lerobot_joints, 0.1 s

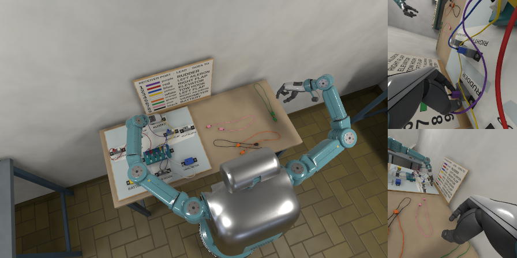R joints 93 81 -53 90 123 -82 -21, 472 -391 243, -3 31 -95, 75 63 18, 15, tips 15 25 125, 15 68 126, 7 43 74. L joints 96 43 -86 57 123 -56 -100, 692 279 57, 51 -1 -86, 1 100 0, 12, tips 15 -29 124, 15 -67 125, 7 -43 69. Torso joints 229. Base. Camera -41 268 1356, 41 -13 -90, -34 -94 -2
{"right_j1.pos": 92.8, "right_j2.pos": 80.7, "right_j3.pos": -52.9, "right_j4.pos": 89.8, "right_j5.pos": 122.9, "right_j6.pos": -82.1, "right_j7.pos": -21.4, "right_grip.pos": 16, "right_thumb_x.pos": 15.1, "right_thumb_y.pos": 25.4, "right_thumb_z.pos": 124.6, "right_index_x.pos": 15.5, "right_index_y.pos": 67.7, "right_index_z.pos": 125.6, "right_middle_x.pos": 6.7, "right_middle_y.pos": 43.2, "right_middle_z.pos": 74.0, "left_j1.pos": 95.8, "left_j2.pos": 42.7, "left_j3.pos": -86.1, "left_j4.pos": 56.7, "left_j5.pos": 123.0, "left_j6.pos": -56.0, "left_j7.pos": -99.6, "left_grip.pos": 12, "left_thumb_x.pos": 15.0, "left_thumb_y.pos": -28.5, "left_thumb_z.pos": 123.9, "left_index_x.pos": 15.0, "left_index_y.pos": -67.2, "left_index_z.pos": 124.8, "left_middle_x.pos": 6.7, "left_middle_y.pos": -43.3, "left_middle_z.pos": 69.4, "t1.pos": 228.6, "forward.pos": 0.0, "left.pos": 0.0, "turn_left.pos": 0.0}

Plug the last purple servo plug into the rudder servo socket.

{"right_j1.pos": 92.8, "right_j2.pos": 80.8, "right_j3.pos": -52.9, "right_j4.pos": 89.8, "right_j5.pos": 122.9, "right_j6.pos": -82.1, "right_j7.pos": -21.4, "right_grip.pos": 16, "right_thumb_x.pos": 15.5, "right_thumb_y.pos": 24.8, "right_thumb_z.pos": 124.4, "right_index_x.pos": 14.8, "right_index_y.pos": 67.3, "right_index_z.pos": 125.5, "right_middle_x.pos": 6.6, "right_middle_y.pos": 43.2, "right_middle_z.pos": 74.1, "left_j1.pos": 98.1, "left_j2.pos": 38.2, "left_j3.pos": -86.3, "left_j4.pos": 48.6, "left_j5.pos": 124.0, "left_j6.pos": -63.4, "left_j7.pos": -98.2, "left_grip.pos": 14, "left_thumb_x.pos": 14.8, "left_thumb_y.pos": -28.1, "left_thumb_z.pos": 124.0, "left_index_x.pos": 15.0, "left_index_y.pos": -69.2, "left_index_z.pos": 124.9, "left_middle_x.pos": 6.7, "left_middle_y.pos": -43.5, "left_middle_z.pos": 73.0, "t1.pos": 228.5, "forward.pos": 0.0, "left.pos": -0.1, "turn_left.pos": 0.0}
